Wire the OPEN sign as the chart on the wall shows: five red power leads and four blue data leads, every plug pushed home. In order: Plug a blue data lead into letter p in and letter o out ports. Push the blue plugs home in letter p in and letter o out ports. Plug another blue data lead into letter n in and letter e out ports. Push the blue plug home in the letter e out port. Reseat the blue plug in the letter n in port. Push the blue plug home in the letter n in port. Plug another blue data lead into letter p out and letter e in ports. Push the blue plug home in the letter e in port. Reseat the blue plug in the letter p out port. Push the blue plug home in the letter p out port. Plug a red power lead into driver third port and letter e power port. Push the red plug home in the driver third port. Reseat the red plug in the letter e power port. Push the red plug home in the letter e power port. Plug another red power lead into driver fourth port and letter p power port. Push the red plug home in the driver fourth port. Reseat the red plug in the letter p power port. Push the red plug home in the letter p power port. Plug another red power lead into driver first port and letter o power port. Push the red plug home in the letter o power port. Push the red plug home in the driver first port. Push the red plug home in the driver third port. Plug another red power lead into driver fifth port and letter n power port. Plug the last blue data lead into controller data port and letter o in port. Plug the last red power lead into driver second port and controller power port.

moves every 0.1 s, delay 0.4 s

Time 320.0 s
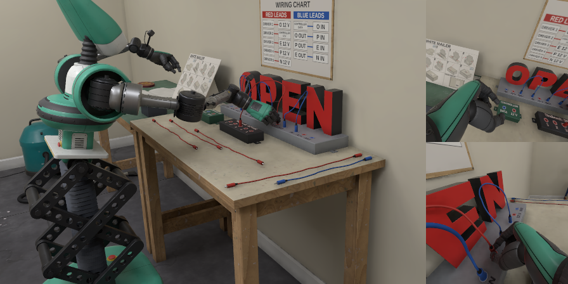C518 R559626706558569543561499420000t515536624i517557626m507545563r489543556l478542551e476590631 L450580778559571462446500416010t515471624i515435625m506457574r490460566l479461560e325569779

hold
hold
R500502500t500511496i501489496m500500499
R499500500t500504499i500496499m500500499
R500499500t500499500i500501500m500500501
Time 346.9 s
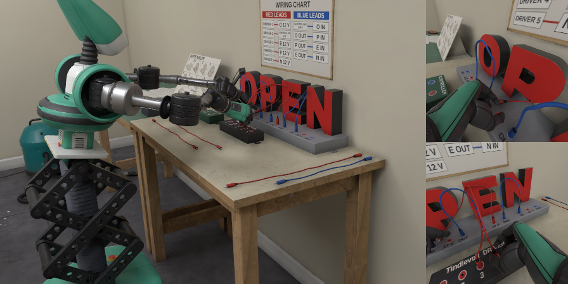C518 R526623700516571569597500478009t515530624i516564626m506543573r490540566l479539559e475582590 L538621748570571509512500401007t515469624i515437625m507456574r490460566l478461559e424580735

hold
hold
hold
hold
hold
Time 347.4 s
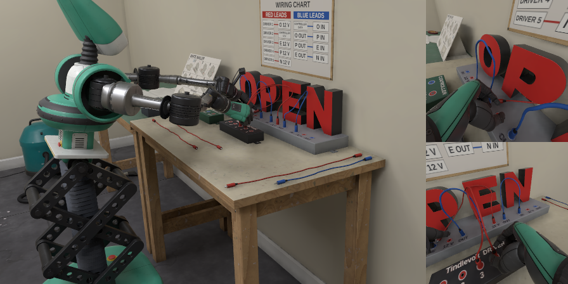C518 R526623700516571569597500478009t515530624i516564626m506543574r490540566l479539559e475582590 L537621748570571509512500401007t515469624i515437625m507456574r490460566l478461559e424580735

hold
hold
hold
hold
hold
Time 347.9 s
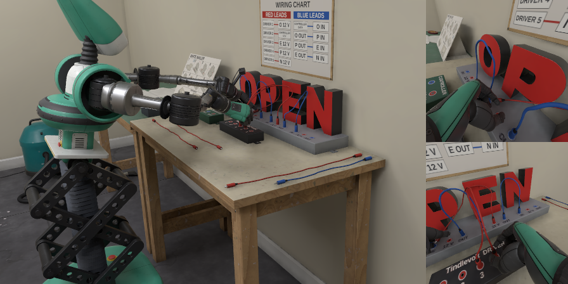C518 R526623700516571569597500478009t515530624i516564626m506543574r490540566l479539559e475582590 L537621748570571509512500401007t515469624i515437625m507456574r490460566l478461559e424580735

hold
hold
hold
hold
hold
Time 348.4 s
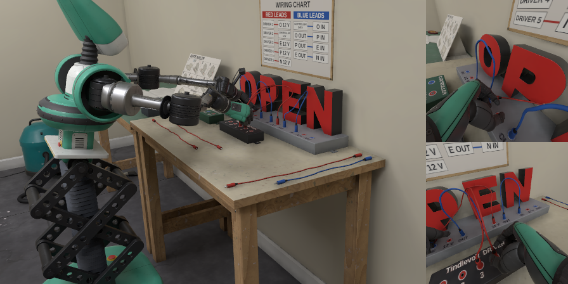C518 R526623700516571569597500478009t515530624i516564626m506543574r490540566l479539559e475582590 L537621748570571509512500401007t515469624i515437625m507456574r490460566l478461559e424580735

hold
hold
hold
hold
hold
